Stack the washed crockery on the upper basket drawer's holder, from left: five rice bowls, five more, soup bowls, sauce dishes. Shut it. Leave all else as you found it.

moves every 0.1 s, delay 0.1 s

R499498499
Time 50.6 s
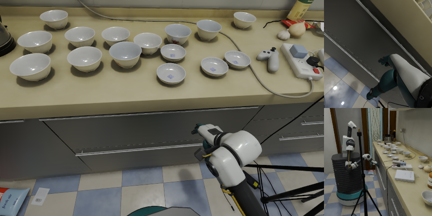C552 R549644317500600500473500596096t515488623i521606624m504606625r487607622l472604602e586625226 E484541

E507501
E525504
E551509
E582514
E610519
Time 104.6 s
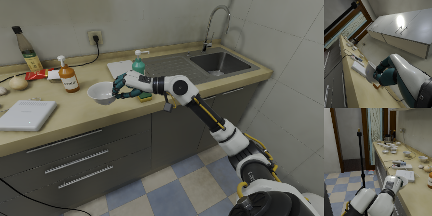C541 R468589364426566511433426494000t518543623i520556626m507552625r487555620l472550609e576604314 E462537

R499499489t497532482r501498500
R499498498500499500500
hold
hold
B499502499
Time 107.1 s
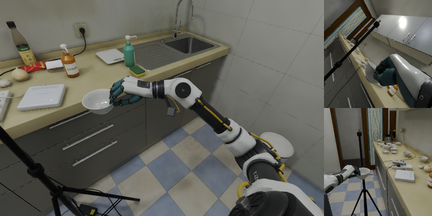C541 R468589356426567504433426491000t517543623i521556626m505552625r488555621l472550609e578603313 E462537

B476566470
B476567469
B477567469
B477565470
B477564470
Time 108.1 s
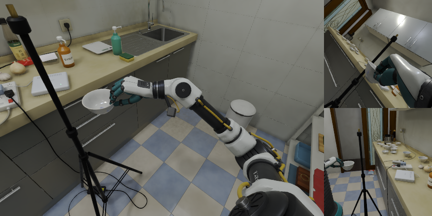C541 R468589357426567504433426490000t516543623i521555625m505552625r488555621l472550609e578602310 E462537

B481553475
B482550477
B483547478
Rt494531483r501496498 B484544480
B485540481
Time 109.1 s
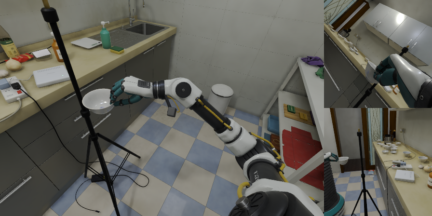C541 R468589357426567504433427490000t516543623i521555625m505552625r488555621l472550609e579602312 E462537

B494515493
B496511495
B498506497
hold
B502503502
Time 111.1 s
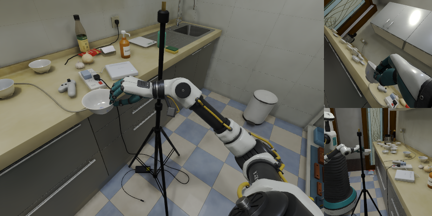C541 R468589356426567504433427491000t516543623i521555625m505552625r488555621l472550609e574603313 E462537

B540564532
B540564532
B541566533
B540564533
B541566533
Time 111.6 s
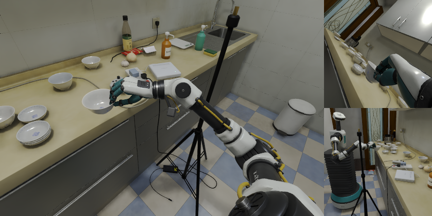C541 R468589356426567504433426491000t516543623i521555625m505552625r488555621l472550609e574602313 E462537

B540564532
Ri498476488m500487492r500497499 B540563532
B539562532
B538561531
Rt495531483i498477489m503489494 B536558529
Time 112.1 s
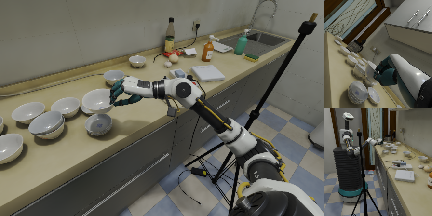C541 R468589356426567504433426491000t516542624i521555625m502551625r488555621l472550609e579602313 E462537

B535555528
B533551526
Ri499477488m499486492 B531548524
B529546523
B526541521
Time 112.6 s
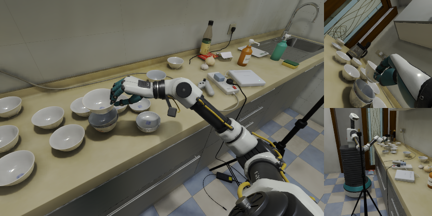C541 R469589356426567504433426491000t516542624i520554625m507552625r488555621l472550609e580602313 E462537

B524537519
B521533517
B518529515
B515524512
B513519509
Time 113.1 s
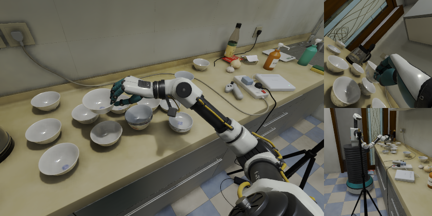C541 R469589356426567504433427491000t516542624i520554625m504552625r488555621l472550609e580602313 E462537

B509514507
B506508505
B503504502
hold
hold
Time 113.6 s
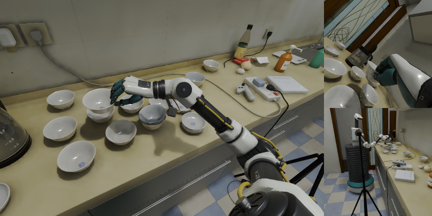C541 R469589356426567504433427491000t516542624i520554625m504552625r488555621l472550609e580602313 E462537

hold
hold
R491504484500497500500
R484509469500494500500
R479512458500493500500
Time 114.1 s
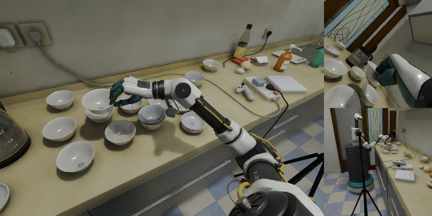C541 R467590355426567503433427490000t516542624i520554625m504552625r488555621l472550609e578604312 E462537

R478510455500493500500
R479508452500494501500
R481507453500495501500
R484508460500496501500
R487508471
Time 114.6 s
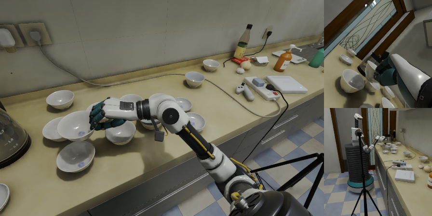C541 R457596332426567495435426482000t516542624i520554625m504552625r488555621l472550609e564622301 E462537

R491505483500499501500
R496501492
R499499497
R500499498
hold
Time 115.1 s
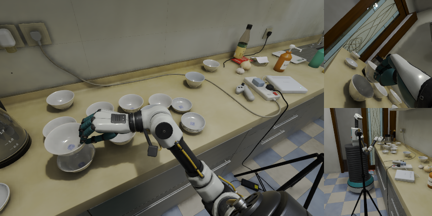C541 R453599324425566493436425481000t516542624i520554625m504552625r488555621l472550609e555630292 E462537

R499498498
R499500498
R500511497500500499500
R501522497499500497500
R501526496499500497500
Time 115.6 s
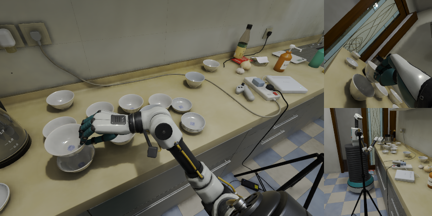C541 R453601323425566493436426481000t516542624i520554625m504552625r488555621l472550609e555631291 E462537

R500523496499500498500
R500517497499500498500
R500511498
R500505498
hold
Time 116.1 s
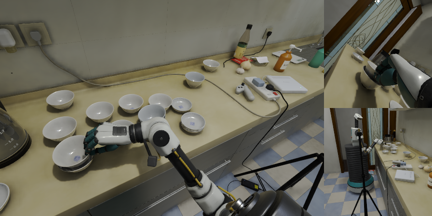C541 R454613322429569492432428483000t516542624i520554625m504552625r488555621l472550609e556633285 E462537

hold
hold
R499498498t497517493i500488495m500493496r500498499
Rt500499500i500499500m500499500r500499500
Rt500498500i500502500m500502500r500502500l500502500
Rt499496500i499504500m500504500r500505500l500505500
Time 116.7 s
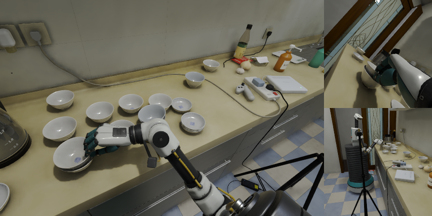C541 R454613322429569492432428483000t517540624i520556626m504552626r488556621l472550609e555633284 E462537

Rt499491500i500511500m500510500r500512500l500514500
Rt498478500i500522499m500519500r500518500l500525500
Rt499476499i501516499m500515499r500514500l500521500
Rt499477499i501508500m500512500l501512500
Rt499482499i501500500l501504500
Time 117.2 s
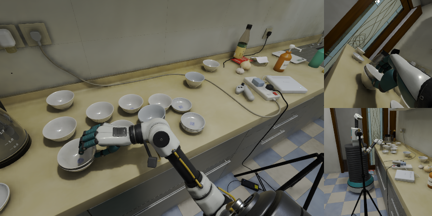C541 R454613322428569492433428483038t515520624i521576625m504570625r488574621l472575609e555633285 E462537

Rt500499500m500503500
Rt500507501i500499500
Rt500509501
R502497499t500506501
R505494500
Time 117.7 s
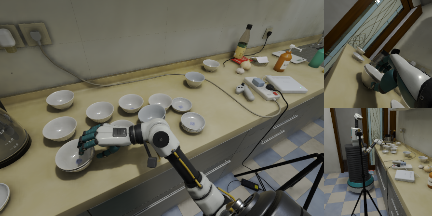C541 R454613322428569492433428483041t515518624i521574625m504574625r488575621l473577609e556633285 E462537

R508488500
R511483500
R511476500
R509466500
R503466508499500498500
